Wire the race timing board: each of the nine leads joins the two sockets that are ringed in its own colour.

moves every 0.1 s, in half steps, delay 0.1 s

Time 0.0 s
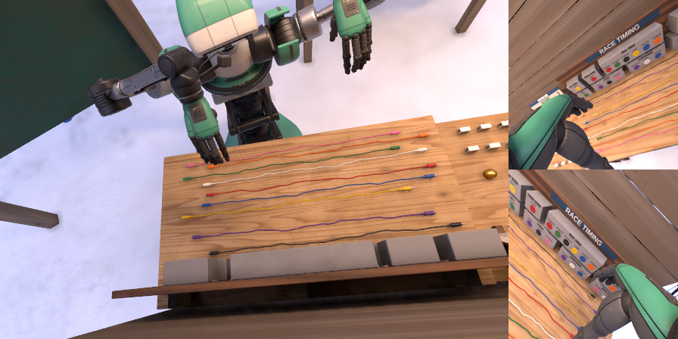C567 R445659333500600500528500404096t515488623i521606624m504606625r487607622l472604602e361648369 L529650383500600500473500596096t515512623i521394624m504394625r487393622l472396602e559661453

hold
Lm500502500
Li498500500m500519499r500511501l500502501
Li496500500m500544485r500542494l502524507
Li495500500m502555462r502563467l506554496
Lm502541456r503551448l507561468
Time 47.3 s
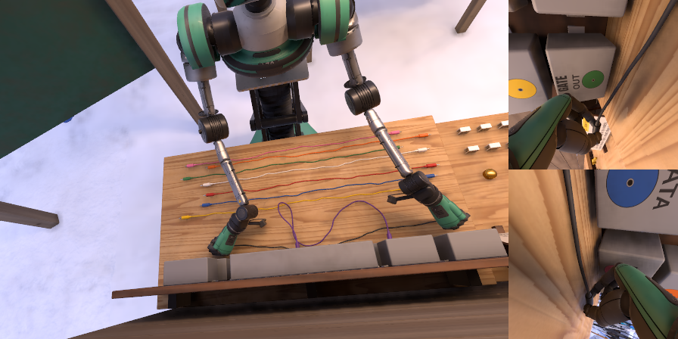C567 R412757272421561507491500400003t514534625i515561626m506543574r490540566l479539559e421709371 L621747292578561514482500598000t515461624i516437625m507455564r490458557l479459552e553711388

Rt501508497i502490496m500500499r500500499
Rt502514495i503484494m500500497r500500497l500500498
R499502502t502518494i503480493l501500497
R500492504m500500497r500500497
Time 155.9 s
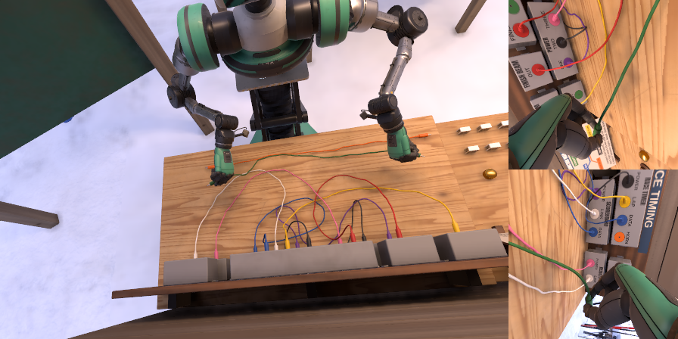C567 R422726325433562459551499414002t516534624i516558626m507545563r490543556l478542552e381719419 L592726338584554490534463587002t515465624i516441624m507455563r490458556l478458551e594692439

R606484486499462497500t502516494r500500499e532510458 L517482447518526490500
R604486485499462497500 L517484447516528489500t502484495i503515495
R604486483501462498500 L516488449516530489500
R603488480501462498500 L516492446514530488500
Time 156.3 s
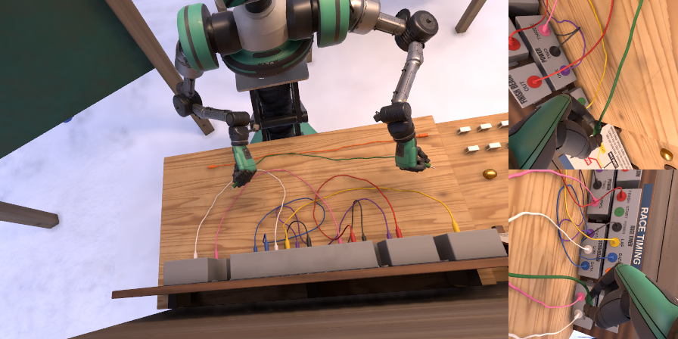C567 R444723321447562443572498431002t516534624i516557626m507545563r490543556l478542551e388721410 L595723327585549482545449573002t515465624i516441625m507455563r490457556l478458551e596688429

R605488476499462497500 L516498446512530488500
R603490475499462497500 L516506446509532489500
R601490474499462497500 L515514451506534490500t502486495i502516493
R602490473499464497500 L514520453506534490500
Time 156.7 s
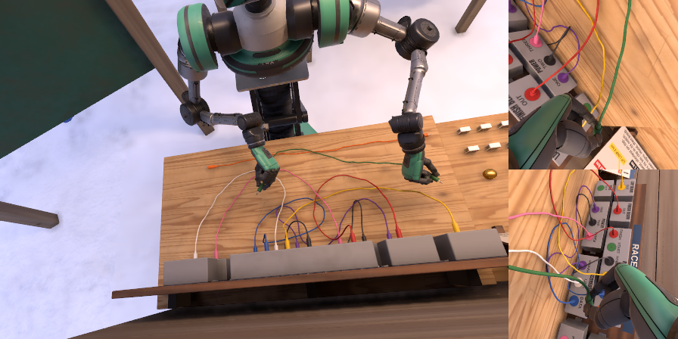C567 R467720316464562431588498452002t516534624i516557626m507545563r490543556l478542551e396722399 L599722316584544469554438557001t515464624i517441625m507455563r490457556l478458551e595689421

R602490470499464497500 L512528456505534491500
R603492468501466498500 L510534460504534493500
R600492464501466498500t501515495i503483493 L508542463504534493500
R601492460500468496500 L506548466504534493500t502484494i501515494
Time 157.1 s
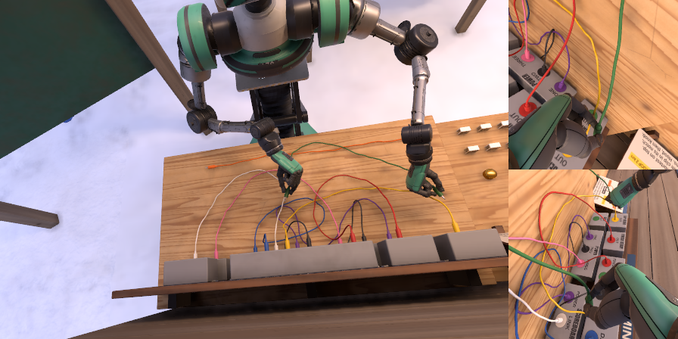C567 R489718310482562424597497475002t516534624i516557626m507545563r490543556l478542551e406720388 L601728306577541451562432540001t515465624i518442625m507455563r490457556l478458551e594690418

R598494453500468496500e539460435 L505552468504534493500
R590498447501470498500e534448427 L505554468506534494500
R564504429501474498500e527446435 L504556463509532493500
R538510413501478498500 L504556458510530492500t501489497i501510497
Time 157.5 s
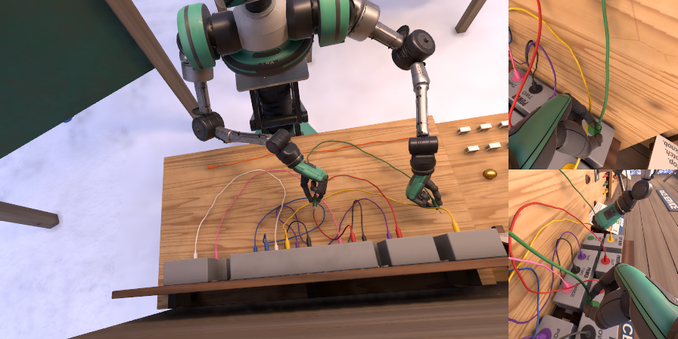C567 R510716301500562422600497497002t516534624i516557625m507545563r490543556l478542551e415712374 L602739299565540436566428522001t515465624i516442625m507455563r490457556l478458551e592692414

R517508412 L503542453506522494500t501487496i502512496
R505506421 L503528453504512498500t501486495i502514495
R502504438 L502512457501504498500t502484494i503516494
R500502453 L501502468t501489497i502511497
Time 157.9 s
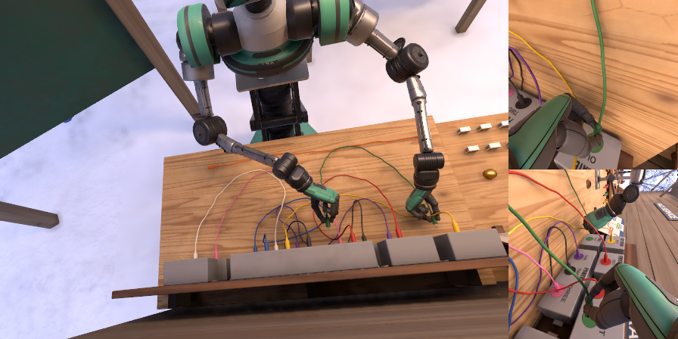C567 R516718286508562422600497507002t516534624i516557625m507545563r490543556l478542551e420703365 L603748290557541429565425509002t515464624i516441625m507455563r490457556l478458551e586695404

R500500477 L500498481t501494498i501507498
Rt501511497i502489496m500500499
Rt500507498i501494498 Lt501493498
Lr500500501
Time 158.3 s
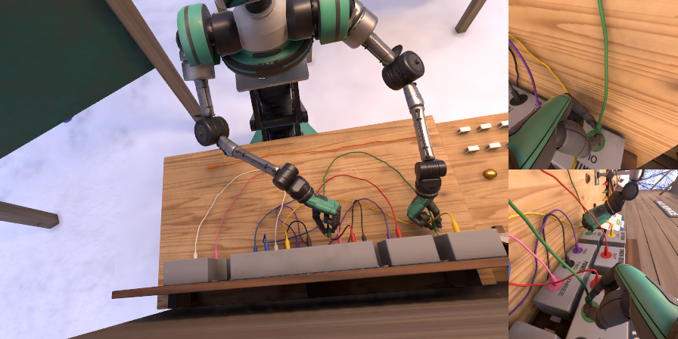C567 R516718278508562422600496507002t515534624i516557625m507545563r490543556l478542551e423700363 L603749284557541429565425508002t515465624i516441625m507455563r490457556l478458551e583696399

Ri501493498m500500501r500500501l501500501
Rt501507498
R500500496500498500500 L502498497503500499500
R502500492500494500500 L502498489504502500500
